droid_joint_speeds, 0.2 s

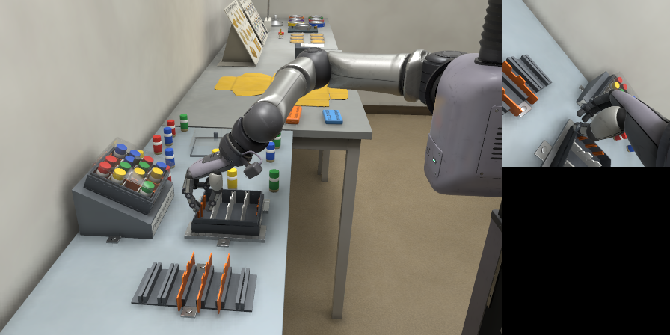R joints 88 31 85 108 -136 -79 85, 530 5 88, 9 0 -100, 100 -3 9, 9, tips 12 29 105, 20 50 105, 5 51 105, -8 34 55. Torso joints 724. Base. Camera 367 752 533, 9 -90 -43, -100 -9 0

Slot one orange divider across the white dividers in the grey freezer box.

[-0.13, -0.77, 0.04, -0.62, -0.09, -0.09, 0.04, 0.89, 0.000, 0.000, 0.000, 0.000, 0.000, 0.000, 0.000, 0.000, 0.000, 0.000, 0.000, 0.000, 0.002, 0.000, 0.000, 0.00]
